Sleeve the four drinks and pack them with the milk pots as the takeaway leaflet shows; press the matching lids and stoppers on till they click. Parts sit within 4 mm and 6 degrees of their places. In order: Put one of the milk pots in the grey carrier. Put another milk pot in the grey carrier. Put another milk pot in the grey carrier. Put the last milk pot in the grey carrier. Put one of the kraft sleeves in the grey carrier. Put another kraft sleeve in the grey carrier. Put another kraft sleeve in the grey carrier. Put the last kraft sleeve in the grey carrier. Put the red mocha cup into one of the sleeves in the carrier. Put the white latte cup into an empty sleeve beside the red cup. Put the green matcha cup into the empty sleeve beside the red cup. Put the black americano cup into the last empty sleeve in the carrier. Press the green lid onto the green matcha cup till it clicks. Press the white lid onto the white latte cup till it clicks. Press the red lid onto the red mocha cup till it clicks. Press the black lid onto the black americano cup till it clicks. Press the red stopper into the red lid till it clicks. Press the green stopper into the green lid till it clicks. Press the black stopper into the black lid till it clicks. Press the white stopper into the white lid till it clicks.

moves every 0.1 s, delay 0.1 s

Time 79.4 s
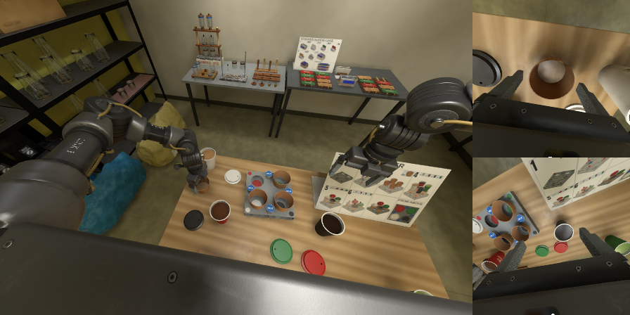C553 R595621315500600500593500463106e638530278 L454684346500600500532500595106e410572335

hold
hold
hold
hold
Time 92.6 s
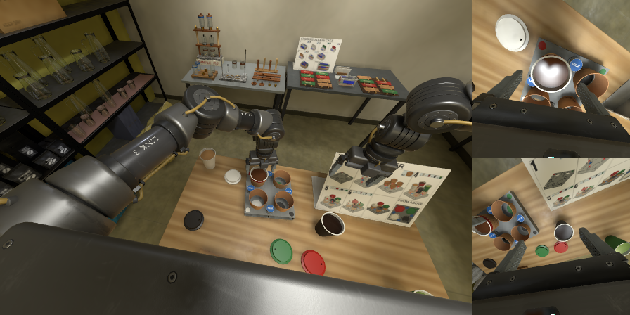C553 R596621316500600500593500463106e638530278 L527661350500600500600500506108e477562330

hold
hold
B500500499
B500500490
B500500474
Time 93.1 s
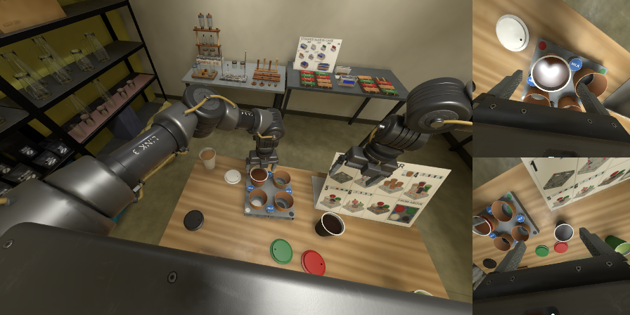C553 R596621315500600500593500463106e638530277 L527661350500600500600500506108e477562330

R501500499 L501500499 B500500455
R503500498 L503499498 B500500442
R504500497 B500500434
B500500434
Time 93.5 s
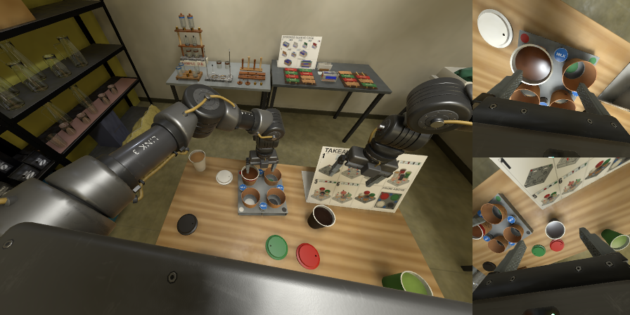C553 R596621315500600500593500463106e640530274 L527661349500600500600500506108e480562330

B500500438
L498500500 B500500451
R497499501 B500500467
hold
